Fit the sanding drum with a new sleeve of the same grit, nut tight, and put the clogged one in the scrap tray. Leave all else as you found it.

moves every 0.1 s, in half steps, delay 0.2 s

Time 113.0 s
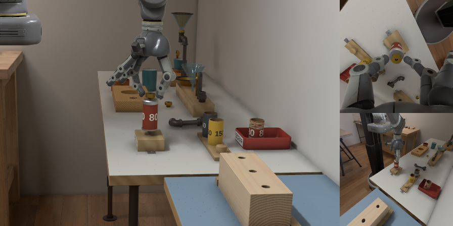C514 R489584663500600500409500542039t500468676i530625656m500530678r470625656e423443647

R500500500500490500500
hold
hold
Rt500504500m500495499
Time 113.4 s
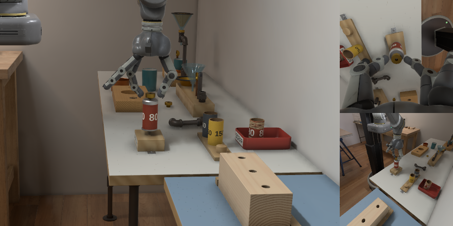C514 R489584663500600500401500511039t500468676i530625656m500530678r470625656e422445643

Rm500494499
R500500500500502500500t500505500m500494500
Rt500504500m500496500
R500500500500502500500t500504500m500496500
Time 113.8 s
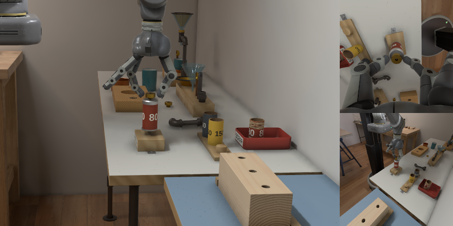C514 R489584663500600500401500511034t500470676i530625656m500527678r470625656e422445643

R499500499500506500500t500499500m500499500
R500500500500528500500t500503499i500497502m500493498r500497503
R499500501500554500500t500508497i500493506m500486495r500493506
R500500500500580500500t500511496i500493506m500483493r500493506
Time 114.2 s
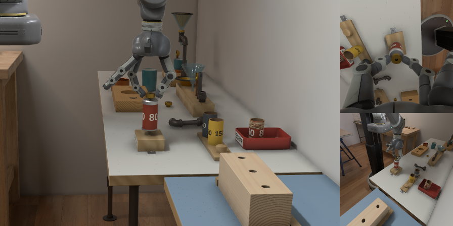C514 R489584663500600500401500514028t500473676i530625656m500524678r470625656e422445644

R500500500500596500500i500492506m500485495r500492506
R501500501500604500500t500511497i500492506m500484495r500492506
R500498500500606500500i500492506r500492506
R500498500500604500500i500492505r500492505
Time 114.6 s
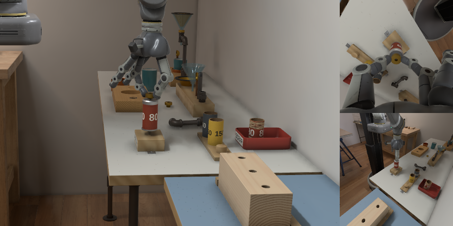C514 R489584663500600500425500566024t500475675i530618663m500522677r470618662e424442649

R500500500500604500500i500492505r500492505
R500500500500604500500i500492505r500492505
R500500500500604500500i500492505m500484494r500492505
R500500500500604500500i500492505r500492505e509492530
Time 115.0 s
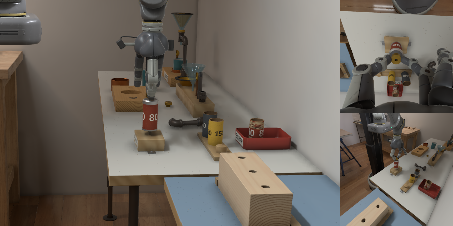C514 R489584663500600500497500600024t500475675i530608670m500522678r470608669e426439656

R500500500500604500500
R500500500500604500500
R500500500500604500500
R500500500500604500500
